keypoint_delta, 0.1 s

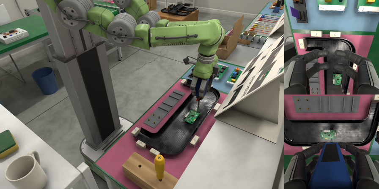R 214 539 655, -1 100 0, 59 0 81, 35, tips 19 -26 146, 18 25 146, -18 26 146, -18 -25 146. L 281 603 834, 0 100 0, 80 0 -60, 12, tips 18 14 131, 18 -14 131, -18 -14 130, -18 14 130. Base. Camera 1477, -4 64 77, 100 7 0

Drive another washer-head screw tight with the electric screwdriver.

R509499513509500512493500486t500526490i501465484m501463483r501535485 L500500500503500497496500503t500500500i500500500m500500500r500500500 B500500500
